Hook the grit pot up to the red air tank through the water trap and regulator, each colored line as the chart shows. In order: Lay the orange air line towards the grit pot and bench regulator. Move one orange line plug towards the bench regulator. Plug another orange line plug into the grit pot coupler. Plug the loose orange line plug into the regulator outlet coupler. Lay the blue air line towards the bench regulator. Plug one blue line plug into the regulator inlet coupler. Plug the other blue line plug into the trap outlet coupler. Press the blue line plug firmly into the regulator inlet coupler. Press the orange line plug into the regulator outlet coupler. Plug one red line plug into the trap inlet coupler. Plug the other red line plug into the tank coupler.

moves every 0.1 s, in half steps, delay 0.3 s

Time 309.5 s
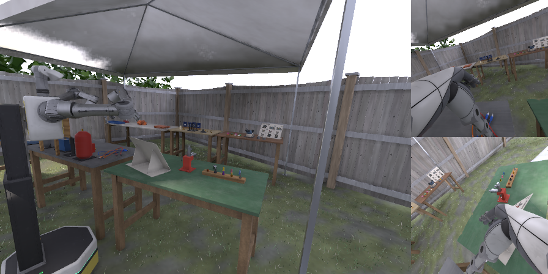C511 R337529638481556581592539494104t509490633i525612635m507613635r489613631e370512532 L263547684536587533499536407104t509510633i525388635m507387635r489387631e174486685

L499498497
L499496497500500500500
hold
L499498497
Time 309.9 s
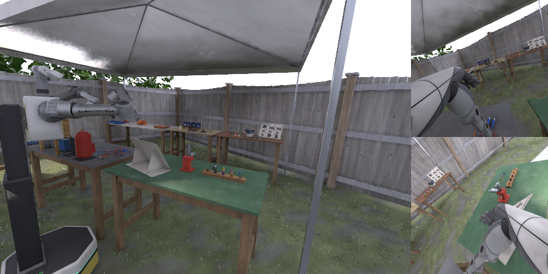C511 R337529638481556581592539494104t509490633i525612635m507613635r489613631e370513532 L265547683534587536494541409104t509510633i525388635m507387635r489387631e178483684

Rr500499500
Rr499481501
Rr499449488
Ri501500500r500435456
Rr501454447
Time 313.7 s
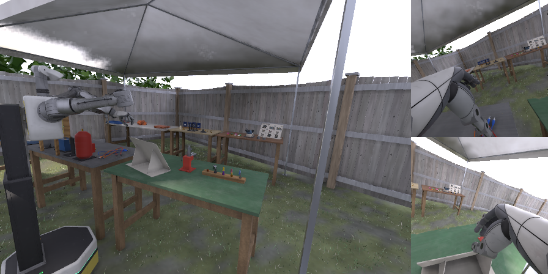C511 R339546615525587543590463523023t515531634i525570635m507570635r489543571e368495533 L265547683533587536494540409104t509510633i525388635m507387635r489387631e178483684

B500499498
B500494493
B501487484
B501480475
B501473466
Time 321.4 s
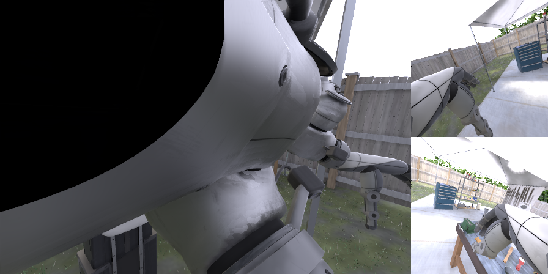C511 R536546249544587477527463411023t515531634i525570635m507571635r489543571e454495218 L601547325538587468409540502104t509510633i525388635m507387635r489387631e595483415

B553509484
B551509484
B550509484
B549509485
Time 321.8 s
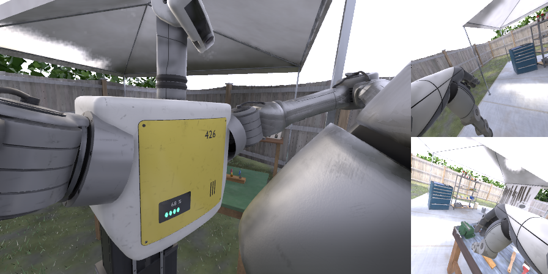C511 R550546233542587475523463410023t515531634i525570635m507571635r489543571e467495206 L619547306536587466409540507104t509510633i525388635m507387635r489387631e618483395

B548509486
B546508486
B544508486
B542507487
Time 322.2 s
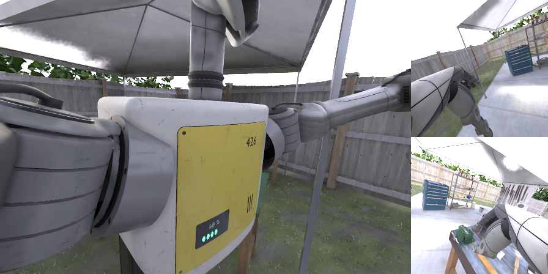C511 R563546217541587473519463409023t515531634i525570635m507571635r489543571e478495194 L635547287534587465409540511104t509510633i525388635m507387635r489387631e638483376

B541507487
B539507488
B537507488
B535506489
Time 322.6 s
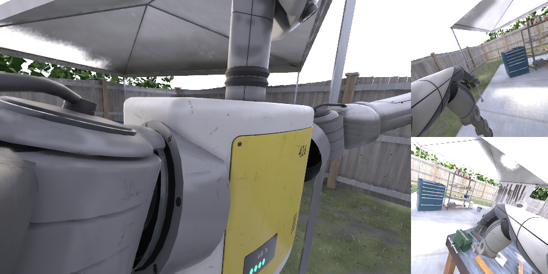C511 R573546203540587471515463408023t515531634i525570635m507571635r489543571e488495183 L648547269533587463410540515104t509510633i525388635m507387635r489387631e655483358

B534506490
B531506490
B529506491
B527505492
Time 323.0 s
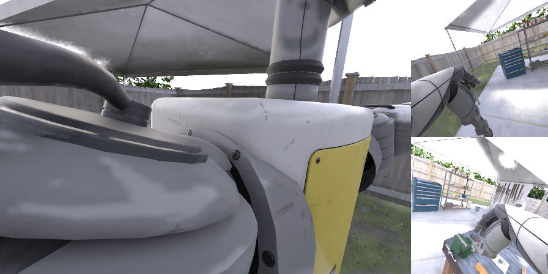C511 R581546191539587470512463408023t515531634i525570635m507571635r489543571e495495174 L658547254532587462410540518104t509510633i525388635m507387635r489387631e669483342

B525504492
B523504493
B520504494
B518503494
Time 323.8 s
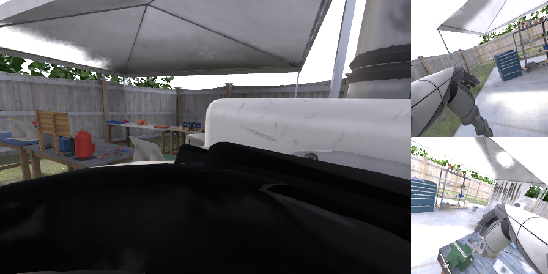C511 R591546174538587468507463407023t515531634i525570635m507571635r489543571e505495160 L671547234530587461411540522104t509510633i525388635m507387635r489387631e687483321

B506501498
B503501499
hold
B502500501
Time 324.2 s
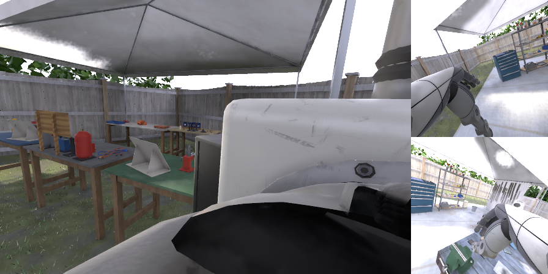C511 R593546170537587468507463407023t515531634i525570635m507571635r489543571e507495157 L674547230529587460411540523104t509510633i525388635m507387635r489387631e691483316

B503501503
B505501505
B507501507
B510502509
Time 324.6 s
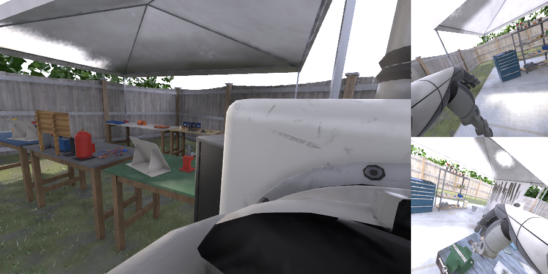C511 R594546170537587468507463407023t515531634i525570635m507571635r489543571e508495157 L674546230530587460412541523104t509510633i525388635m507387635r489387631e692483315

B512503511
B513503512
B515503514
B518504516
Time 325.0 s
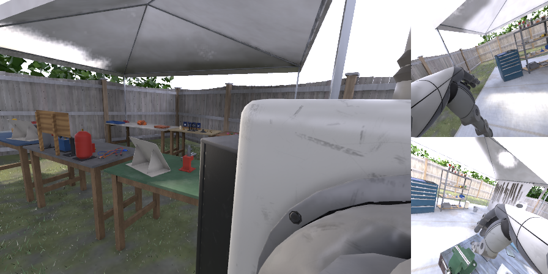C511 R600546169538587469509463408023t515531634i525570635m507571635r489543571e513495154 L679547230530587461411541521104t509510633i525388635m507387635r489387631e694483316

B520505518
B522505520
B523505522
B525506524
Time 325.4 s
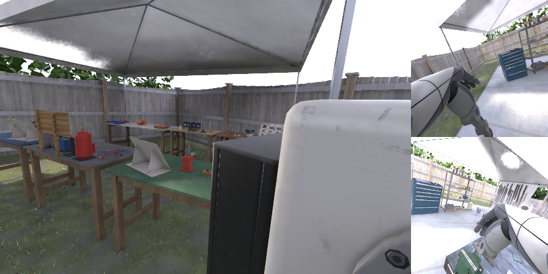C511 R611546167540587470513463408023t515531634i525570635m507571635r489543571e525495148 L687546232532587463410541517104t509510633i525388635m507387635r489387631e698483318

B527506526
B530506527
B531507529
B533508531
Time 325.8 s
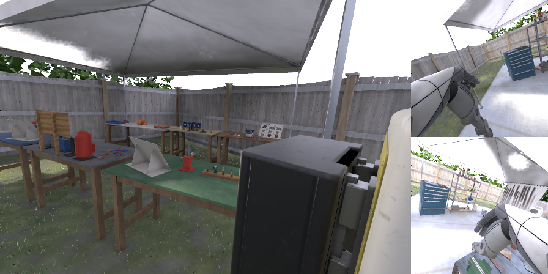C511 R628546165541587473519463409023t515531634i525570635m507571635r489543571e543495141 L700547235535587465409541511104t509510633i525388635m507387635r489387631e705483321

B534508532
B536508533
B538509535
B540510537
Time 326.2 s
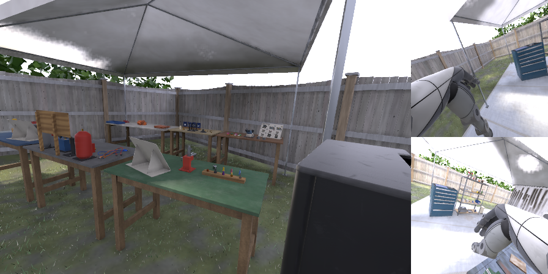C511 R651546164544587477527463411023t515531634i525570635m507571635r489543571e568495133 L717547240538587468409540503104t509510633i525388635m507387635r489387631e713483327

B541510538
B542510539
B544511541
B545511542
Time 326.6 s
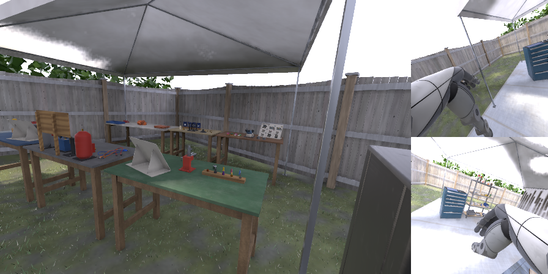C511 R679546166546587482536463415023t515531634i525570635m507571635r489543571e598495127 L736547249541587472409541493104t509510633i525388635m507387635r489387631e723483334

B546511543
B548512544
B549512546
B550512547
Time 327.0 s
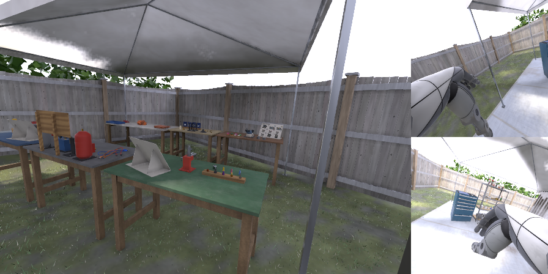C511 R710546172548587488547463420023t515531634i525570635m507571635r489543571e635495123 L756547262544587478410540482104t509510633i525388635m507387635r489387631e733483344

B551513548
B552513548
B553513549
B554514550
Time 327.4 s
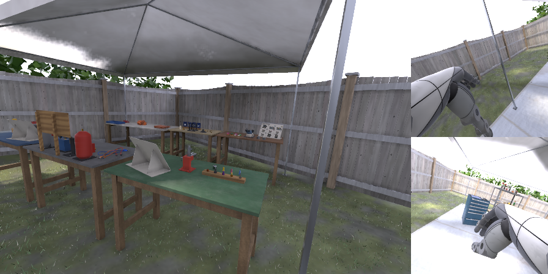C511 R744546184549587494557463427023t515531634i525570635m507571635r489543571e676495124 L778547278547587484414540469104t509510633i525388635m507387635r489387631e742483357

B554514551
B556514552
B559513550
B562513545
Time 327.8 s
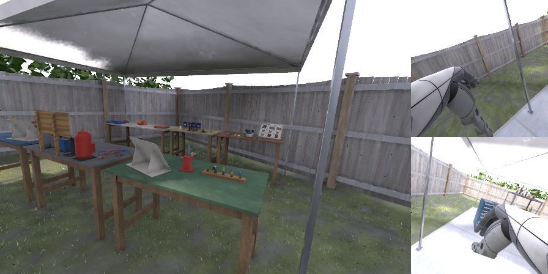C511 R779546201549587502568463436023t515531634i525570635m507571635r489543571e719495132 L797547299548587491419541457104t509510633i525388635m507387635r489387631e751483372

B561513549
B559514555
B557515557
B555516557
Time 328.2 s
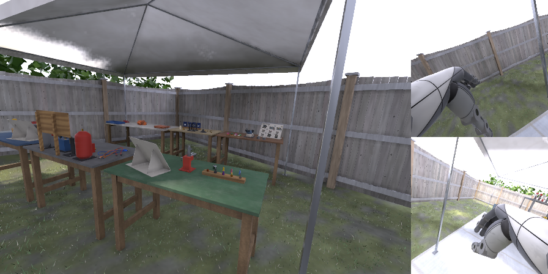C511 R809545223549586509576462448023t515531634i525570635m507571635r489543571e766496149 L812545323550586499428542445104t509510633i525388635m507387635r489387631e756484391

B554516556
B555516556
B557516556
B558516556
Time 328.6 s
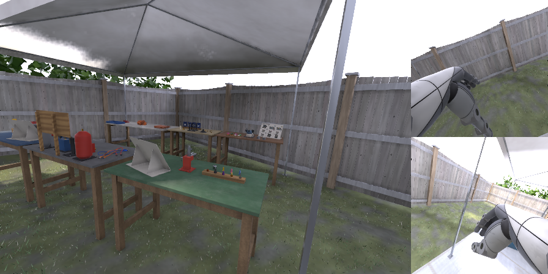C511 R843547254546587517584463461023t515531634i525571635m507571635r489543571e808495169 L830547354549587507437540434104t509510633i525388635m507387635r489387631e762483407

B560516555
B559515554
B558515554
B557514554
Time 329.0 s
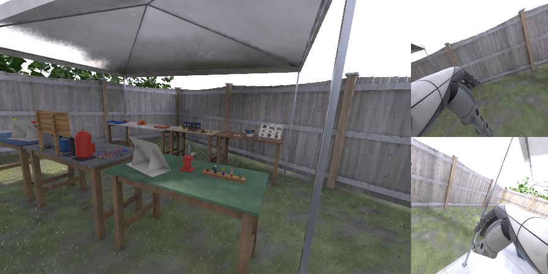C511 R867547289542587525590463476023t515531634i525571635m507571635r489543571e846495199 L838547385547587515449540424104t509510633i525388635m507387635r489387631e762483426

B557514554
B557515553
B557515553
B556514552
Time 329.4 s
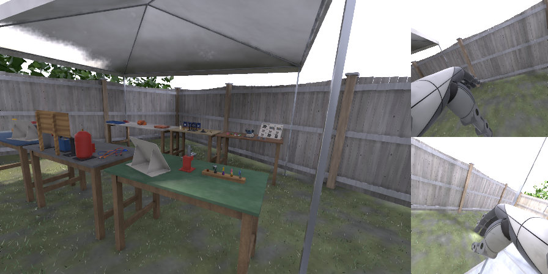C511 R884546326538587531592463491023t515531634i525571635m507571635r489543571e880495235 L840546416544587522462541417104t509510633i525388635m507387635r489387631e759483445

B555514551
B554514551
B553513550
B553513549
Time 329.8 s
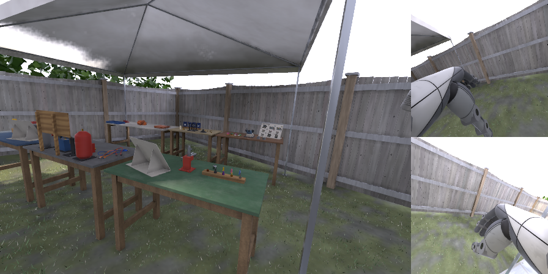C511 R898547366533587537593463505023t515531634i525571635m507571635r489543571e907495275 L839547447540587529476540412104t509510633i525388635m507387635r489387631e754483463

B552514549
B550515550
B549514548
B549513545
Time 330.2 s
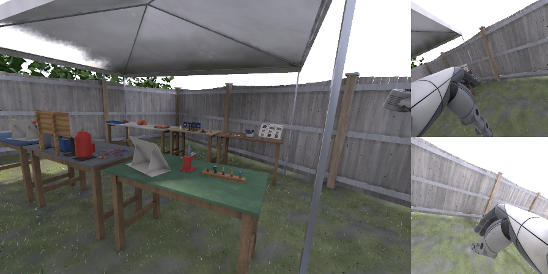C511 R904546402527587542591463519023t515531634i525571635m507571635r489543571e926495315 L834546474535587535489541409104t509510633i525388635m507387635r489387631e748483479

B548511544
B545510542
B544509541
B544509539
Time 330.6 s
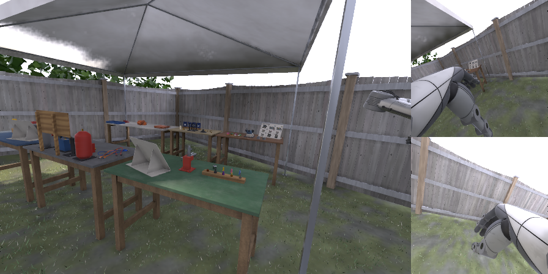C511 R902546442521587544587463532023t515531634i525571635m507571635r489543571e938495357 L822547503530587539503540408104t509510633i525388635m507387635r489387631e737483492

B542509538
B541510538
B539510537
B538509535
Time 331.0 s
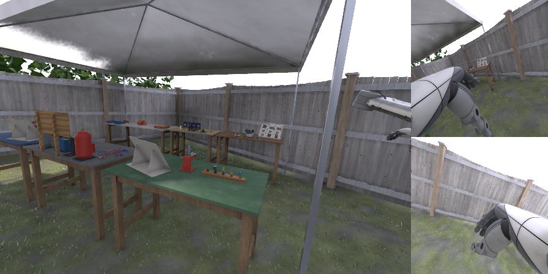C511 R899546471515587547583463542023t515531634i525571635m507571635r489543571e944495394 L812546522525587543513541410104t509510633i525388635m507387635r489387631e728483503

B535508533
B534508532
B532507530
B531507528
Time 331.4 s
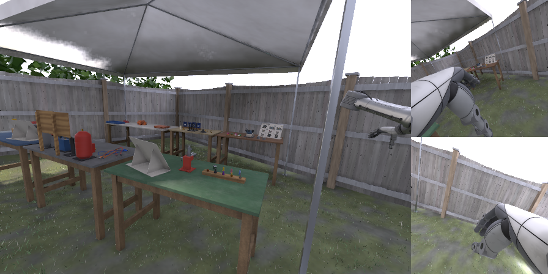C511 R891546499510587548577463551023t515531634i525571635m507571635r489543571e945495427 L800547540520587545523540412104t509510633i525388635m507387635r489387631e718483512

B529507526
B527506525
B525505523
B523505521
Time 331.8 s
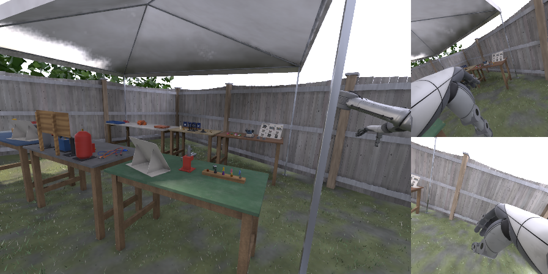C511 R884546520505587549573463558023t515531634i525571635m507571635r489543571e943495454 L789547553516587547531540414104t509510633i525388635m507387635r489387631e710483518

B522505519
B521504517
B519503515
B516502514
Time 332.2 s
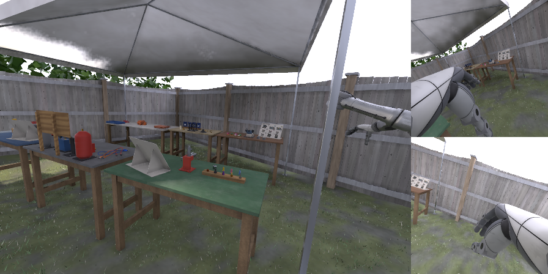C511 R877547536502587549569463563023t515531634i525571635m507571635r489543571e940495475 L780547562512587548537541416104t509510633i525388635m507387635r489387631e702483522

B514502513
B512501512
B511500511
B509499509
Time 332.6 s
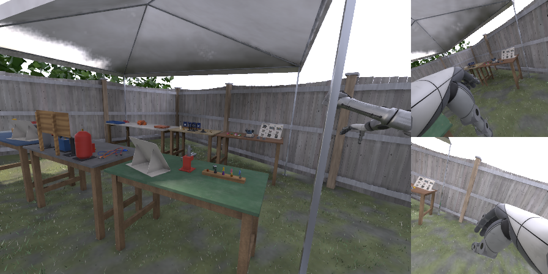C511 R873547547500587549566463566023t515531634i525571635m507571635r489543571e935494491 L774547569510587548540540418104t509510633i525388635m507387635r489387631e694483522

B507498507
B505498504
hold
B501500501
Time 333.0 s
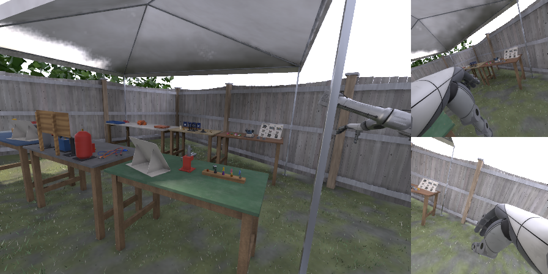C511 R868546552499587550564463567023t515531634i525571635m507571635r489543571e931494499 L769547571509587548542540419104t509510633i525388635m507387635r489387631e690482522

B501501501
R483498490 B504501502
B507501503
B510499505
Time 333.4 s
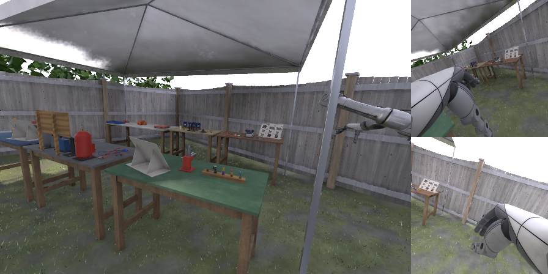C511 R869546554498587550563462568023t515531634i525571635m507571635r489543571e932493502 L770546573509587548543541419104t509510633i525388635m507387635r489387631e691482522

B513498507
B516497509
B517498509
B517500507
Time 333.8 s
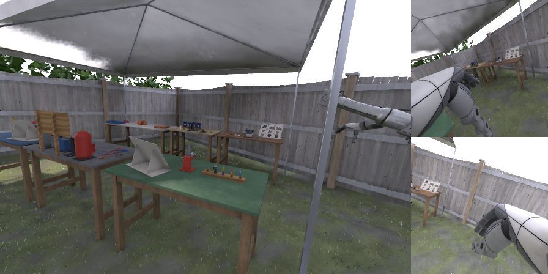C511 R868546557498587550563462568023t515531634i525571635m507571635r489543571e931493506 L769546575508587549544541420104t509510633i525388635m507387635r489387631e690482524

B516503504
B518504506
B523501512
R506510516 B526499514
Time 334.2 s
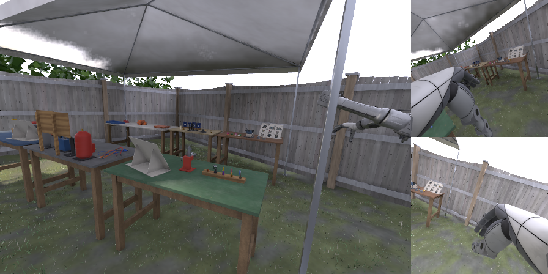C511 R866545565497587550561462570023t515531634i525571635m507571635r489543571e932494519 L767546580507587549546541421104t509510633i525388635m507387635r489387631e691482529

R513508511 B530497514
B533495515
B535494516
B536495516
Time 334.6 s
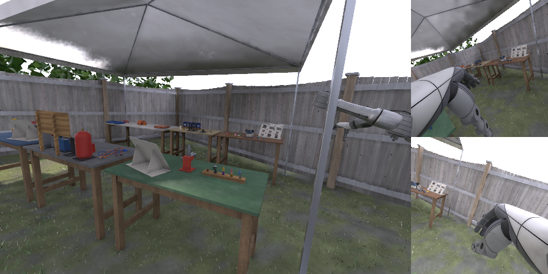C511 R861546578495587549558462572023t515531634i525571635m507571635r489543571e933495529 L762547590506587549549540423104t509510633i525388635m507387635r489387631e692483538

B538495517
B539496518
B540496519
B541496519
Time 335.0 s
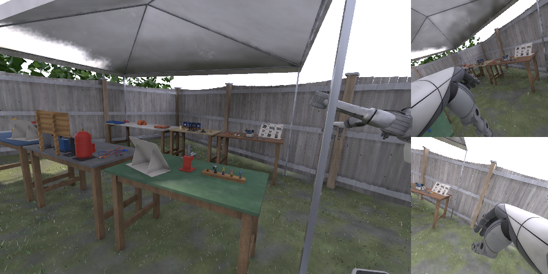C511 R861546596492587549555463575023t515531634i525571635m507571635r489543571e934495548 L761547603503587549552541425104t509510633i525388635m507387635r489387631e692483548

B542496520
B544496521
B546496521
B547495522
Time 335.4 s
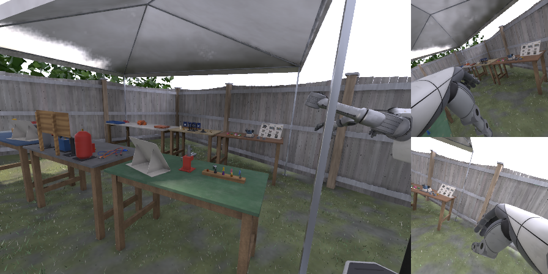C511 R855546615490587548551463578023t515531634i525571635m507571635r489543571e932495571 L754547617500587549557540428104t509510633i525388635m507387635r489387631e690483558

B547495522
B549496523
B550496523
B551495524
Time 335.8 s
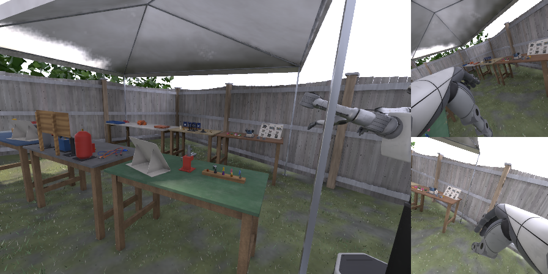C511 R848546638487587547545463581023t515531634i525571635m507571635r489543571e927495598 L747547633497587549561540432104t509510633i525388635m507387635r489387631e687483569

B552495525
B553495525
B553495525
B554496525
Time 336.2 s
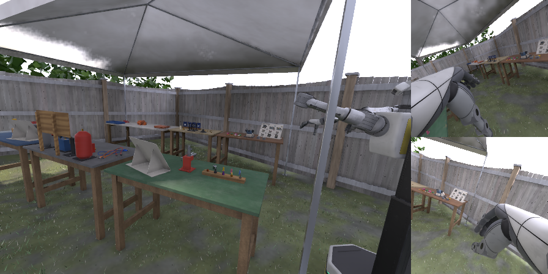C511 R838546661483587546540463584023t515531634i525571635m507571635r489543571e920495627 L738547649494587549566541437104t509510633i525388635m507387635r489387631e682483581

B555496525
B554495525
B555495526
B556495526
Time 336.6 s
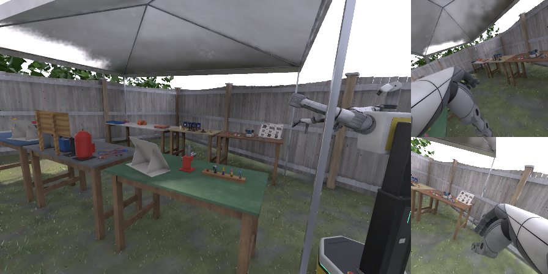C511 R826546685480587545533463587023t515531634i525571635m507571635r489543571e910495658 L728547666490587548570541442104t509510633i525388635m507387635r489387631e677483594

B556495526
B556495526
B555495526
B555495526
